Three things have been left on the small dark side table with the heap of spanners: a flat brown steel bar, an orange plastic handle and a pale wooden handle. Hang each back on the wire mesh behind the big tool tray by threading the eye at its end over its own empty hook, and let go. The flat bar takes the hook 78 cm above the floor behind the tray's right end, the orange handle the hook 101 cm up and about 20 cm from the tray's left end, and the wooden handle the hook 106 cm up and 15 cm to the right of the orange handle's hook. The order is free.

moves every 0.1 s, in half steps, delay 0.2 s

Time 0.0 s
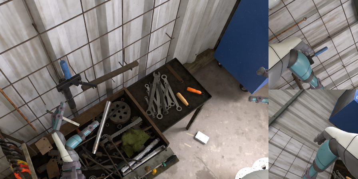C562 R628729378412501547547503588119t521486652i530630654m506630655e716829317 L456737347548489587588508453119t521513652i530370654m506370654e467851240

hold
R500496500 L500498500
R500488500e515480493 L500490500e500490500
R499478497e526462487 L499478497e500480500
R501466496e529450479 L499468497e500470500
R501462496e524446480 L499462497e500464500
R500452500e521438483 L500454500e498456503
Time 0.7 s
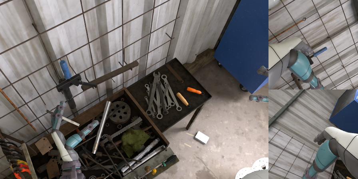C562 R628726378412501547547503588119t521486652i530630654m506630655e719825316 L456735347548488587588508453119t521513652i530370654m506370654e466849240

R500446500e519432486 L500446500500500500500e491450506
R500444500e517432490 L500444500e491450506
R501448498e512438489 L500446500e494452505
R500448500e511442488 L500448500e495454507
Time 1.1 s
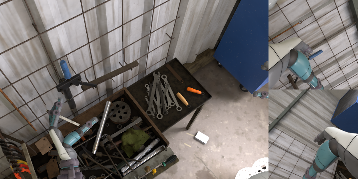C562 R628715377412501547547503588119t521486652i530630654m506630655e724810312 L456724346548488587588508453119t521513652i530370654m506370654e465837241

R502452501e511444488 L500450500e497454505
R502454501e510446490 L500452500e498456503
R500454500e508448488 L500454500e499458504
R498452499e507446490 L500452500e498458506
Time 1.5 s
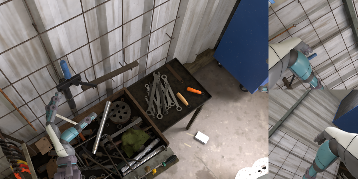C562 R628705377412501547547503588119t521486652i530630654m506630655e725798310 L456714346548488587588508453119t521513652i530370654m506370654e464828243

R500452500e507446490 L500452500e498456506
R500452500e508446491 L500452500e498456506
R502450501e507446493 L500452500e497456508
R502454501e506450492 L500454500e500460507
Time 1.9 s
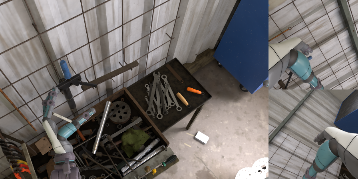C562 R628696377412501547547503588119t521486652i530630654m506630655e726790308 L456705346548488587588508453119t521513652i530370654m506370654e464821244

R500454500e507450490 L500454500e500460507
R500450500503500499500e506446492 L500450500e499456509
R500450500e506446492 L500450500e499456509
R500454500500500500500e507448490 L500454500e502458508
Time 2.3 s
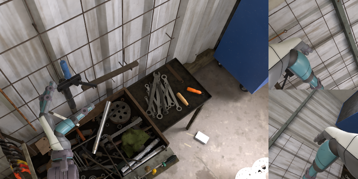C562 R628685377412501547547503588119t521486652i530630654m506630655e728776307 L456694346548488587588508453119t521513652i530370654m506370654e463810246

R498456499e507446490 L500454500e503460507
R501452498e507444490 L500452500e502456508
R500454500e506446487 L500454500e504458508
R502452501e506444487 L500454500e506458509
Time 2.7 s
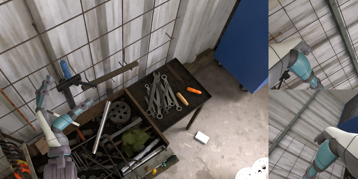C562 R628677377412500547547502588119t521486652i530630654m506630655e729768305 L456686346548488587588508453119t521513652i530370654m506370654e464803247

R502456501e507446483 L500454500e508458510
R502464501e506450477 L502462501e513462506
R499476502e505460475 L502472501e519470504
R499486502e505472482 L501484503e515482503
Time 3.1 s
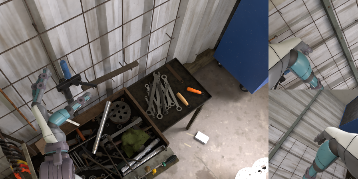C562 R629667378412501547547502588119t521486652i530630654m506630655e730755301 L456675346548488587588508453119t521513652i530370654m506370654e465793250

R501498503e504486491 Le507492505
R501502503497500501500 L499502504
hold
R500496500500500500500
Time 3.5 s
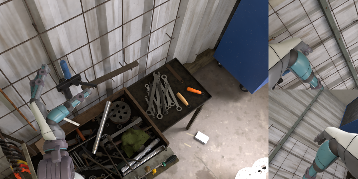C562 R628665378412501547547503588119t521486652i530630654m506630655e731751298 L456673347548488587588508453119t521513652i530370654m506370654e467791250

hold
hold
L493510503494502505500t500498501i500502501m500503500
L485526507487506508500t500494501i500506501m500506500
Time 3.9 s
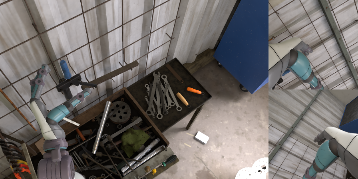C562 R629665378412501547547503588119t521486652i530630654m506630655e731751298 L456673347548488587588508453119t521513652i530370654m506370654e467791250

L476542510481510514500t500491501i500509501m500509500
L471550514477512516500t500490501i500509500m500510500
L467558516474512521500t500490500i500509500m500510500
L468562519471514521500t500490500i500509500m500511500
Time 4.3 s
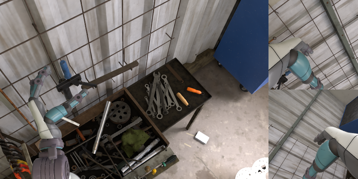C562 R629665378412501547547503588119t521486652i530630654m506630655e731751298 L454678348552498586585509449110t522507653i530378655m506376654e465789246

R500498500 L468564519471514521500t500490500i500510500m500511500
L466564521471514521500t500490500i500511500m500511500
L466566521471512521500t500489500i500511500m500510500
L466564521471514521500t500490500i500510500m500510500
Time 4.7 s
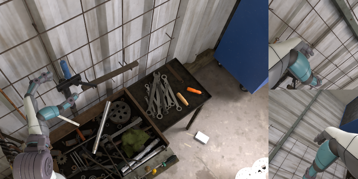C562 R629664378412501547547503588119t521486652i530630654m506630655e731751298 L447693352559524577578510438080t522493653i530392655m506392654e458781237

L468564522470514523500t500491500i500510500m500510500
L468564522470514523500t500491500i500510500m500511500
L470564523470512523500t500491500i500506500m500505500
L468566522471512521500t500492500i500506500m500505500
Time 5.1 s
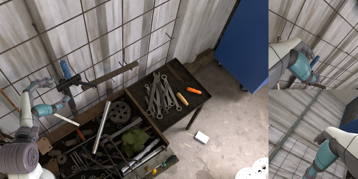C562 R629664378412501547547503588119t521486652i530630654m506630655e731751298 L441706355561544566571508430057t522481653i530404655m506404655e453775235

L469566527471512521500t500497500m500504500
L469566534474512521500t500501500i500502500m500501500
L471560546479510517500t500496499i500504499m500502499
L474552555488506511500t500498500i500500499m500501500
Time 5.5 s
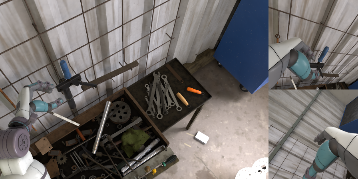C562 R629664378412501547547503588119t521486652i530630654m506630655e731751298 L435720359558565549562503422040t522472654i530413655m506412655e446766234

L481540560494502505500i500499500
L485530557
L489520548
L491514535
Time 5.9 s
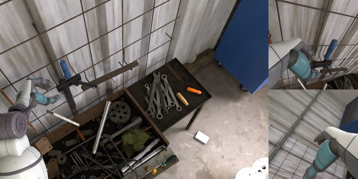C562 R628664378412501547547503588119t521486652i530630654m506630655e731751298 L429733371555574538558499418037t522471653i530413654m506413654e440758239

L495508518
L498502506
hold
hold
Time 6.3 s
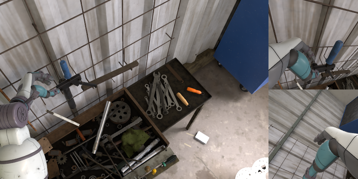C562 R628664378412501547547503588119t521486652i530630654m506630655e731751298 L428735377555575538558499418037t522471653i530413655m506413654e440757241

hold
L510510507
L520522514
L526530518
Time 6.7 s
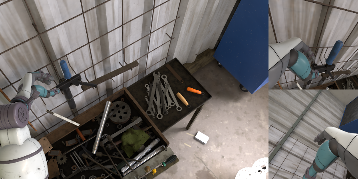C562 R629664378412501547547503588119t521486652i530630654m506630655e731751298 L428735377554574539558500419037t522471653i530413655m506413654e440757241

L527528521
L527528521
L525526520
L521522515
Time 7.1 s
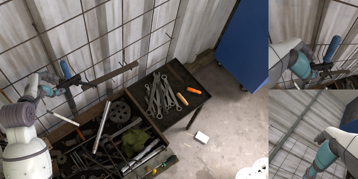C562 R628664378412501547547503588119t521486652i530630654m506630655e731751298 L433741380554574539558500419037t522471653i530413655m506413654e441759241

L515516510
L508510506
hold
hold
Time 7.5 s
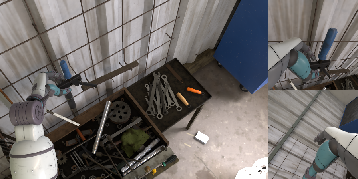C562 R629664378412501547547503588119t521486652i530630654m506630655e731751298 L437745383554574539558500419037t522471653i530413655m506413654e442760241

hold
Lt500496500i500504500m500503500
Lt500494500i500505500m500505500
Li500505500m500505500
Lt500495500i500505500m500505500
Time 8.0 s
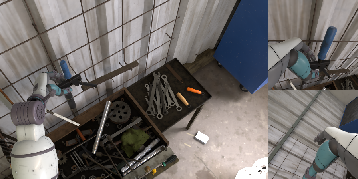C562 R629664378412501547547503588119t521486652i530630654m506630655e731751298 L437745383554574539558500419031t522468653i530416655m506416655e442760242

Lt500495500i500505500m500505500
Lt499495500i500505500m500505500
Lt499495500i500505500m500505500
Lt500495500i500505500m500505500
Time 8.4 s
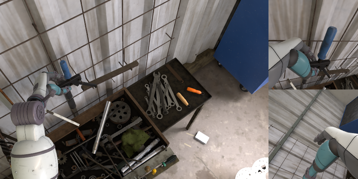C562 R629664378412501547547503588119t521486652i530630654m506630655e731751298 L437745383554574539558500419020t522462654i530422655m506422655e442760242

Lt500498500i500500499m500500499
Lt501490497i500507498m500503498
Lt502481493i500513496m500507497
Lt503474490i500518494m500510496
hold
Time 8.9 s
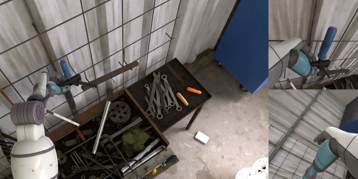C562 R629664378412501547547503588119t521486652i530630654m506630655e731751298 L437745383554574539558500419014t521458653i530424655m506424654e442760242

Lt503474490i499518493m501510496
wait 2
L503500495
L507500493
L510500490
L508500491
L506500495
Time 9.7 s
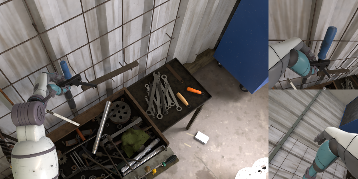C562 R628664378412501547547503588119t521486652i530630654m506630655e731751298 L438745383554574539558500419012t522457653i530425655m506425654e442761241

hold
hold
hold
L501498498500500500500
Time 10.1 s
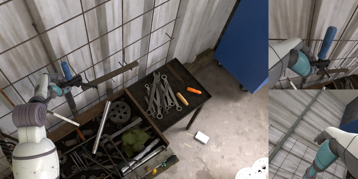C562 R628664378412501547547503588119t521486652i530630654m506630655e731751298 L438745382554574539558500419012t522457653i530425655m506425654e442761240

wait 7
Lt502476492
Lt501488496i500508497m500505498
L501500498t500500499i500500501m500501500
Lt500501500i500499500m500499500
L503500499
L503500499t500501500i500500499m500499499
Lt500501500i500499500m500499500
Lt500505500i500496500m500495500
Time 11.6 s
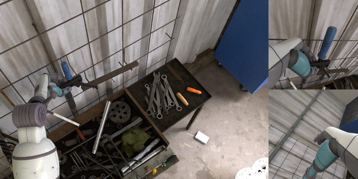C562 R628664378412501547547503588119t521486652i530630654m506630655e731751298 L438745382554574539559500419016t521459653i530422655m506422655e442761240

Lt500509500i500491499m500491500
Lt500511500i500490499m500490499
Li500494500m500495500
hold
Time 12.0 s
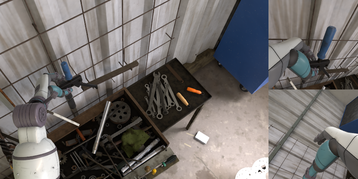C562 R629664378412501547547503588119t521486652i530630654m506630655e731751298 L439745382554574539558500419034t521468653i530414654m506413654e442761240

Lt500502500
hold
L499500502
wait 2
L493492493
